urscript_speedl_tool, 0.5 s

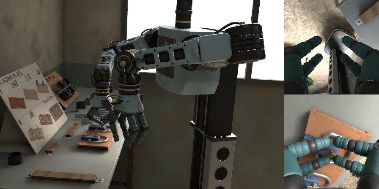R -151 509 1487, 0 100 0, 95 0 31, 3, tips 19 -10 109, 19 10 109, -19 10 109, -19 -10 109. L -26 375 987, 1 100 -1, -70 1 72, 33, tips 19 25 131, 19 -25 131, -19 -25 131, -19 25 131. Base. Camera 546, 1 24 97, 100 -4 0

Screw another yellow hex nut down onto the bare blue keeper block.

speedl(in_tool([-0.020, 0.033, 0.001, -0.01, -0.01, 2.22]), a=5) # right
rq_move(255) # right
set_thumb([0.000, 0.004, -0.002]) # right
set_index([0.000, -0.006, -0.002]) # right
set_middle([0.000, -0.007, -0.004]) # right
set_ring([0.000, 0.005, -0.002]) # right
speedl(in_tool([-0.001, 0.000, 0.000, 0.00, 0.00, 0.00]), a=5) # left
rq_move(179) # left
set_thumb([0.000, 0.000, 0.000]) # left
set_index([0.000, 0.000, 0.000]) # left
set_middle([0.000, 0.000, 0.000]) # left
set_ring([0.000, 0.000, 0.000]) # left
set_base([0.000, 0.000, 0.000])
